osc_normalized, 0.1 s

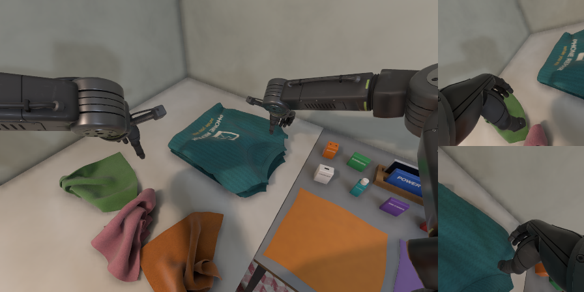R 614 -314 889, -1 0 -100, 68 -73 -1, 41, tips 13 12 105, 18 66 105, 3 66 105, -10 67 102, -23 69 92. L 497 105 1002, 3 -8 -100, -95 -30 0, 53, tips 13 -7 104, 18 -73 105, 3 -72 105, -10 -72 102, -23 -74 91. Base. Head -12 46. Camera 134 -17 1344, 68 -14 -72, -20 -98 0

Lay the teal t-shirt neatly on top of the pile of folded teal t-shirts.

[0.000, 0.000, 0.000, 0.000, 0.000, 0.000, -0.03, 0.000, 0.000, 0.000, 0.000, 0.000, 0.000, 0.000, 0.000, 0.000, 0.000, 0.000, 0.000, 0.000, 0.000, 0.000, 0.000, 0.000, 0.000, 0.000, 0.000, 0.000, -0.32, 0.000, 0.000, 0.000, 0.000, 0.000, 0.000, 0.000, 0.000, 0.000, 0.000, 0.000, 0.000, 0.000, 0.000, 0.000, 0.000, 0.000, 0.000, 0.000, 0.000]
